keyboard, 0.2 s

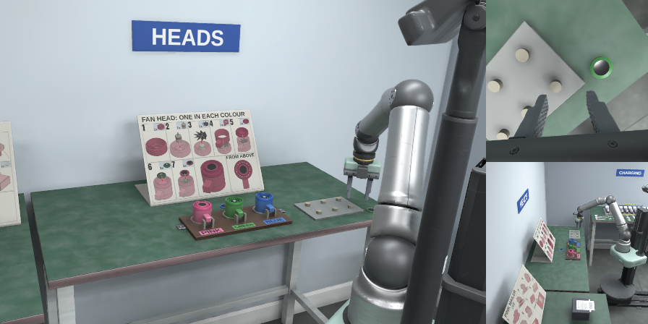R 416 585 1449, 0 100 4, 98 0 -20, 48. Base. Camera 644, 2 32 95, 100 -6 0

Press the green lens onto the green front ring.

> d34 f8 w9 k2 e4
